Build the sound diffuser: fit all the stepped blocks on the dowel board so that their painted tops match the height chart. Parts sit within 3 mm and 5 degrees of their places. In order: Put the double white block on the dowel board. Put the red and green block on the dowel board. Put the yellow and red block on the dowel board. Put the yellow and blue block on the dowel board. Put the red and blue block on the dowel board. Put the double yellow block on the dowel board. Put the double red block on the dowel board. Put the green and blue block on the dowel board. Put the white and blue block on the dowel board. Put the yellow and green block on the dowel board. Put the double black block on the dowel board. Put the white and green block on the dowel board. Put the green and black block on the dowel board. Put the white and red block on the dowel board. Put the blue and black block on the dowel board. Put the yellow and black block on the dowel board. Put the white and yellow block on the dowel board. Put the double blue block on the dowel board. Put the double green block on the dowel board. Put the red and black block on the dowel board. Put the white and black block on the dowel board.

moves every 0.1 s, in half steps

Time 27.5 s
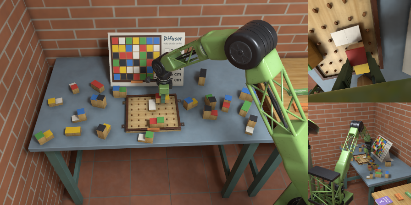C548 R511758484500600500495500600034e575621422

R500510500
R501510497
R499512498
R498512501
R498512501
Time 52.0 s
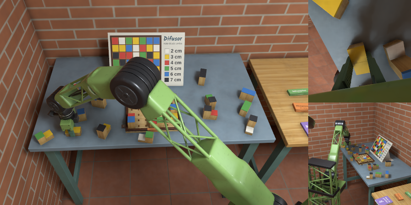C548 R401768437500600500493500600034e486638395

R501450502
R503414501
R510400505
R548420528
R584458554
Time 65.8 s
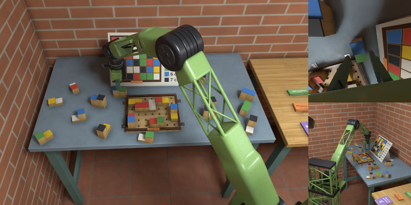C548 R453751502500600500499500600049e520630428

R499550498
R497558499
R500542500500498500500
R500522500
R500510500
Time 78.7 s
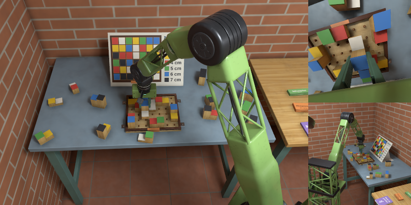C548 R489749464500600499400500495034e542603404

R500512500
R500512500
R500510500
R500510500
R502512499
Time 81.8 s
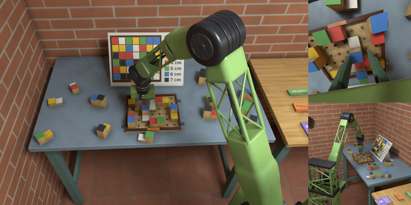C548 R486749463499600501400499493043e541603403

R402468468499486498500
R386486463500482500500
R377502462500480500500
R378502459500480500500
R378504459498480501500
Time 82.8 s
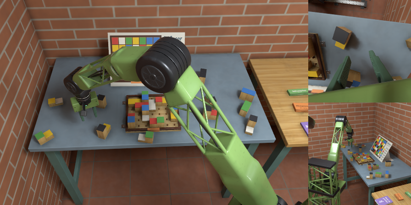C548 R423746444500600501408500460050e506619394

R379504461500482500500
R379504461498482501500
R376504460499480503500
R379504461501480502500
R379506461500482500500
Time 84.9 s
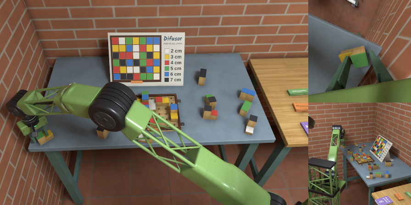C548 R366762426500600500425500434050e467657387

hold
R500500500500500500460
R500500500500500500460
R500500500500500500460
R500500500500500500461
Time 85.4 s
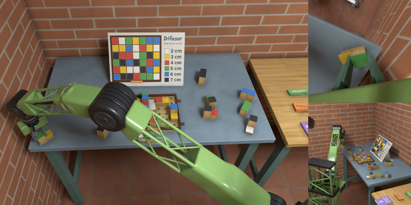C548 R366762426500600500425500434035e467657387

hold
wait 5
R497500499
hold
hold
hold
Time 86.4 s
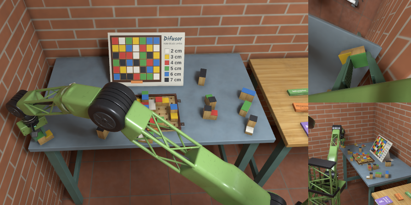C548 R365762425500600500425500434034e467657387

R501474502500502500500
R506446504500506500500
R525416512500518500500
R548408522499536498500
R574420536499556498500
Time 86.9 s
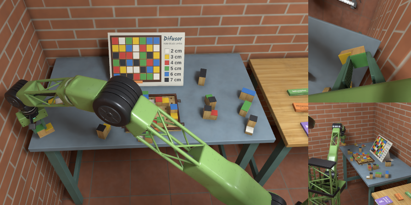C548 R371746428500600500416500446034e473648387

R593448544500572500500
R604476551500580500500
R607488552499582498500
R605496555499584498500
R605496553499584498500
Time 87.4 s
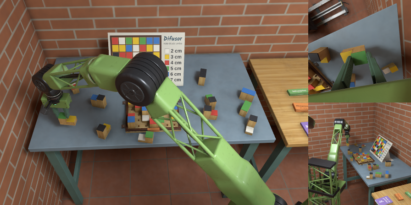C548 R398739441499600500401499516036e492630393

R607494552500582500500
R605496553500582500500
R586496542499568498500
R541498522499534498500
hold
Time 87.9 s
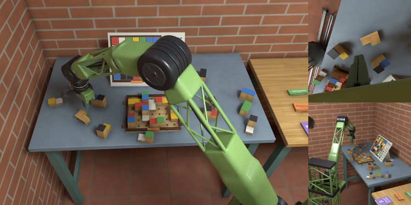C548 R421738452499600500429500570000e507620397

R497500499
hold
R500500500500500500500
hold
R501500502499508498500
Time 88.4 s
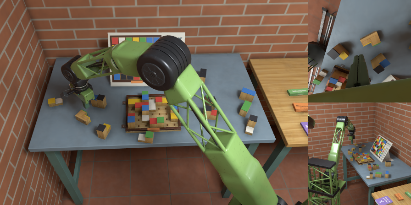C548 R420738452500600500429500570000e507620397

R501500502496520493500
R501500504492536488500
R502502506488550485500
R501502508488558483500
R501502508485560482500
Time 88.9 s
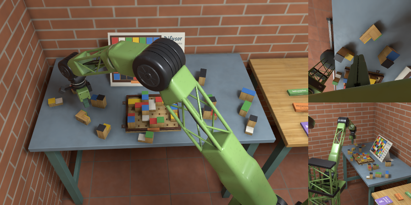C548 R421738453509599491459512590000e503626402

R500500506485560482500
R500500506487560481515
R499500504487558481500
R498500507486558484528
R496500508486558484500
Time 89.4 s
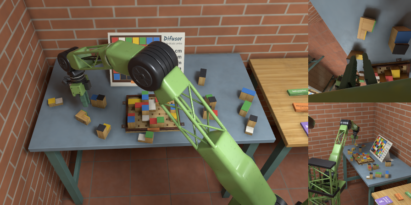C548 R420738455514595471515526595024e499634411

R496498506485558482518
R493500504485560482500
R494500508488560483520
R494498508488560483500
R494498506485560482521
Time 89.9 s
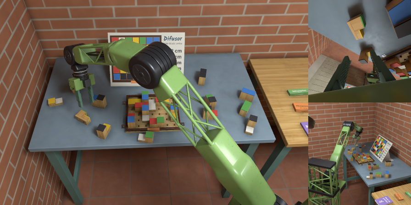C548 R419738457508588454567530568056e499640419

R492498509485560482500
R491500510486558484520
R490498508486558484500
R492498509488558483507
R491500511488558483500
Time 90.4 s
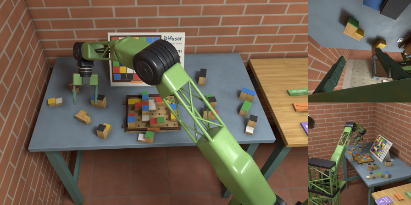C548 R417737459493581442596521518085e502642425

R489498512488558483500
R490500514486560484500
R490500514486560484500
R490504514488556483500
R489516512488552485500
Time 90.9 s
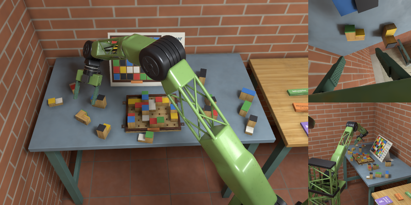C548 R414738463474577442593504463085e507640428

R494540508492536490500
R498568505
R499574503500504500500
R500556500
R502528499
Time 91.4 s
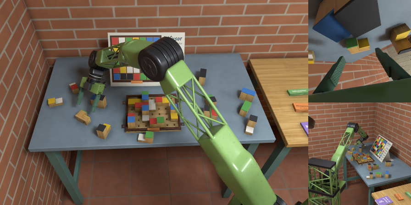C548 R413752464467576444586499448085e505644431

hold
hold
hold
hold
R494516489
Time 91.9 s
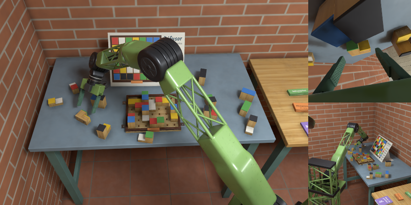C548 R413753464467576444586499448085e505644431

R489530480
R486538473499500503500
R486534473
R485532475
R487528481
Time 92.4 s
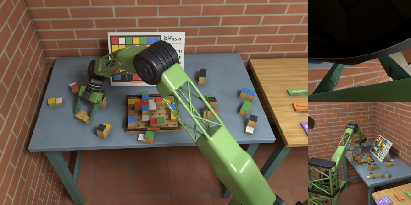C548 R410762458466575444586500448085e501647430

R494516489
hold
hold
R500500500500500500460
R500500500500500500460
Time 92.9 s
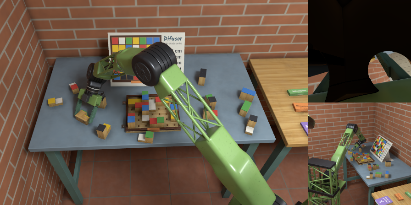C548 R409764456466575444586500448080e500648429

R500500500500500500460
R500500500500500500460
R500500500500500500490
R500498500500500500490
R500498500500500500490
hold
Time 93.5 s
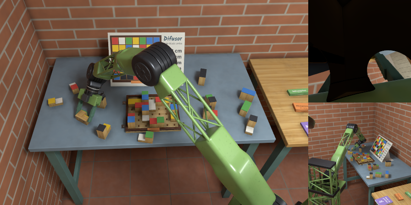C548 R409764456466575444586500448070e500648429

hold
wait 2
R500474500
R500446500502500499500
R500432500511500494500
R500442500520500489500
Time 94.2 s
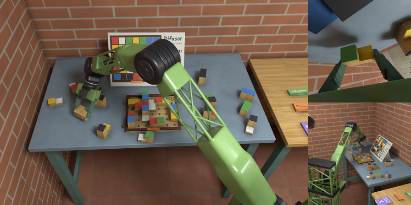C548 R409753456468579448586500448070e502643426

R498468501535500479500
R500494500549500470500
R498508501554500467500
R499508504555500469500
R498504507555500469500
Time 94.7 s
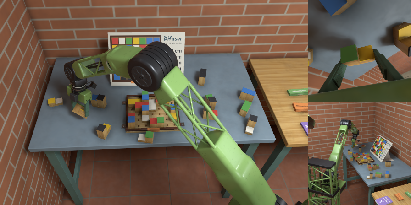C548 R409752457492599486585500448070e498634410

R499502504553498469500
R499500503553498469500
R499498504555500469500
R499496503557500468500
R499494503556500466500
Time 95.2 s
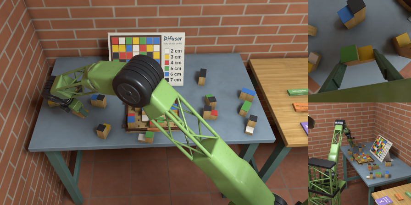C548 R409751458518594529586500448070e488635394

R497492503558500465500
R497494503559500467500
R498514501548500473500
R497542499528500484500
R500562500512500492500
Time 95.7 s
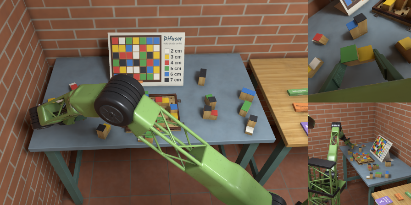C548 R408755458539566564585500448070e474646385

R500558500
R500538500
hold
R502504499
hold
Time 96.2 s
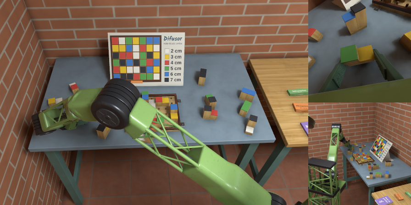C548 R408762458539566564586500448070e470651385

hold
R500502500
R500506500
R500510500
R500512500
R500510500
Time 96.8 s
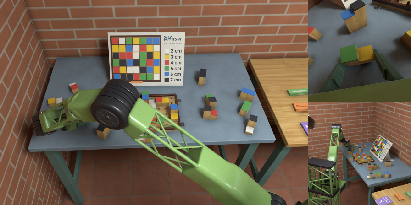C548 R408764458539566564585500448070e470652386

hold
R500500500
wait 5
R500500500500500500515
hold
hold
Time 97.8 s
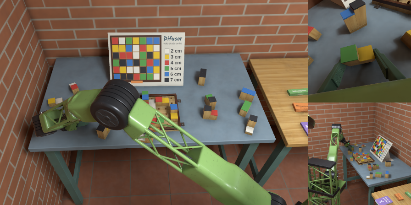C548 R408764458539566564585500448074e470652386

hold
R496494493
R486478477
R479456465
R478432461
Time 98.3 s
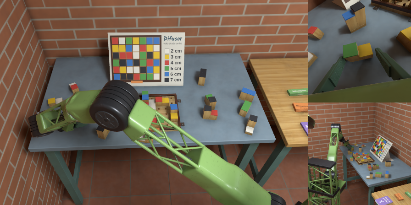C548 R406761455539566564585500448085e470651382

R484420472498500501500
R492422490489500506500
R501440508477500514500
R506476519461500522500
R506504523448500528500
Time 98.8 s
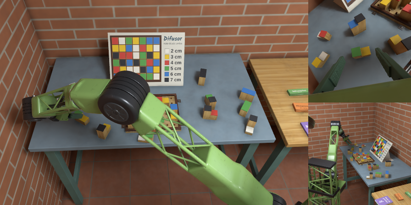C548 R404743452532579553586500448085e479639383

R504512524443500532500
R503508522444500534500
R503506520448500533500
R502504518455500528500
R502502512467500520500
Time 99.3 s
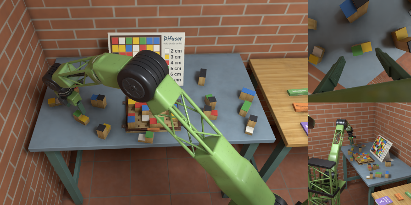C548 R405745458506599510586500449085e492634399

R501502508477500514500
hold
hold
hold
hold
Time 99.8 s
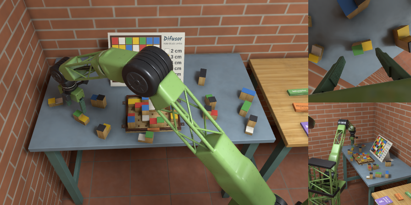C548 R405745459500600501586500449085e495634403

hold
R494518502500500500465
R489534506
R489542506
R496532501
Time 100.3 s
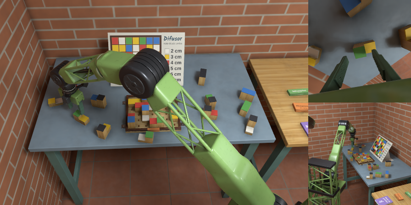C548 R404752460500600500586500449058e492637405

R500520500
hold
hold
hold
R500518500498502501500
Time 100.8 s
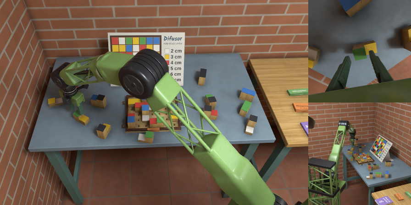C548 R404754460500600500586500448050e491638405

R500536500
R500542500
R499530498
R500516500
hold
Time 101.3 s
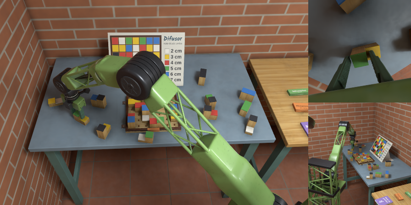C548 R404762460500600500585500448050e489641407

hold
R500500500500500500460
R500502500500500500460
R500500500500500500460
R500500500500500500461
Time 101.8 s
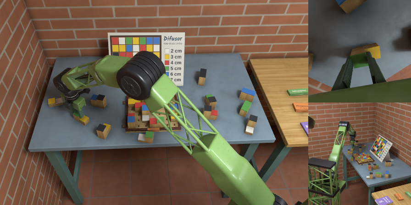C548 R404762460500600500585500448035e489641407

hold
hold
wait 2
R500474500
R500442500
R502406499
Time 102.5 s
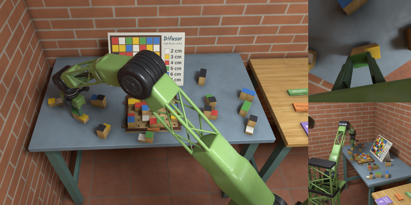C548 R404758460500600500585500448034e491639406

R504392501500494500500
R530414509499468498500
R556452521500440500500
R570482525500428500500
R572490524500426500500
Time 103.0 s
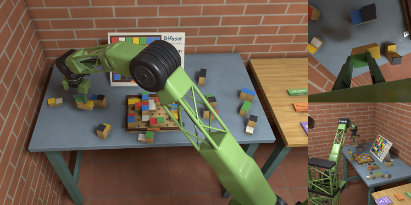C548 R414738463500600500598500482034e502628404

R569496523499426498500
R570498525499426498500
R570498525500426500500
R570496525500426500500
R571496522502428499500
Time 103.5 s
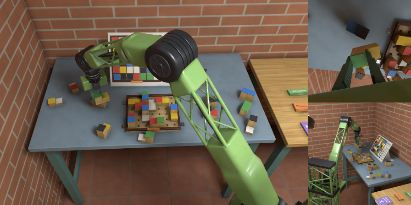C548 R431737469500600500590501543034e513620406

R569498523502426499500
R570496525499426498500
R570498525499426498500
R569496523500426500500
R571496522500426500500
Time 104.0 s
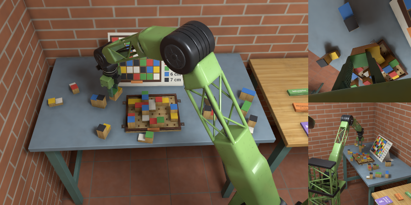C548 R452737475500600500536500593034e525614408

R570498525499426498500
R570496525500426500500
R569496523500426500500
R569498523500428500500
R567498523502428499500
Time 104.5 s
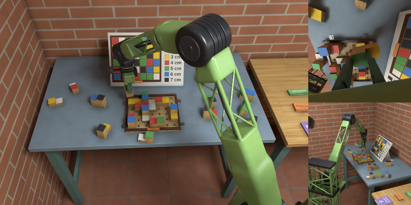C548 R470736481500600499468500595034e536609410

R567496523502428499500
R567498523499428498500
R567498523499430498500
R567498522500430500500
R567500522500428500500
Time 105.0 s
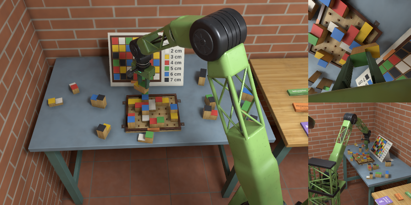C548 R489736487500600500416500555034e546606412

R567504523500428500500
R565508522500432500500
R560510522500438500500
R543520515502452499500
R524530509502474499500
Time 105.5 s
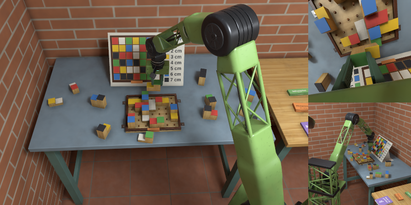C548 R505738493500600500400500500034e554604415

R509526501499490498500
R503514501
R500502500500500500500
hold
R500500500
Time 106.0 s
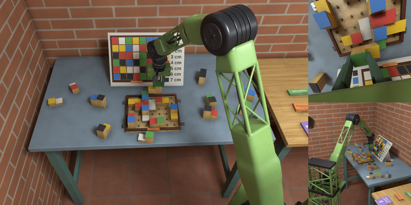C548 R506742493500600500400500495034e553605417

R500502500
R500504500503500501500
R498506501
R500508500502500499500
R500512500
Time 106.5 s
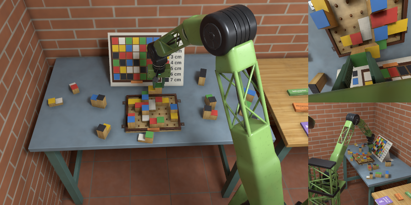C548 R506744493500600501400500495034e553606417

R502510499
R502510499
R502510499
R500512500
R500510500
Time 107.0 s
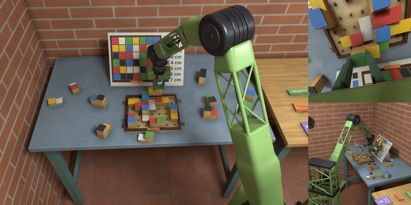C548 R506747493500600501400500495034e552607418

R500510500
R500510500
R500512500
R500512500
R500510500
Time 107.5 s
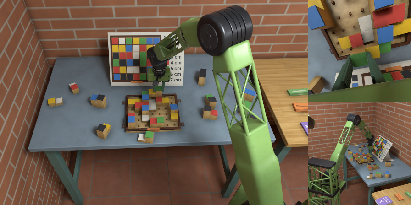C548 R506750493500600501400500495034e551608420

R500512500
R500512500
R500512500
R500510500
R501510502
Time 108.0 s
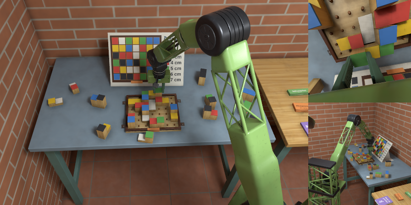C548 R506753493500600501400500495034e550609421

R500510500
R499510498
R497510497
R499510496
R499512498
